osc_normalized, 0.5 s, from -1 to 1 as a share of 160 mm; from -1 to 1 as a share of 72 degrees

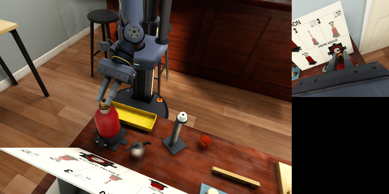R 597 159 206, 81 -8 -58, -9 -100 0, 21. Camera 893 398 590, -67 -23 -71, -36 93 4

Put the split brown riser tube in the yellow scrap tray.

[-0.007, -0.009, 0.519, 0.000, 0.000, 0.000, 1.00]
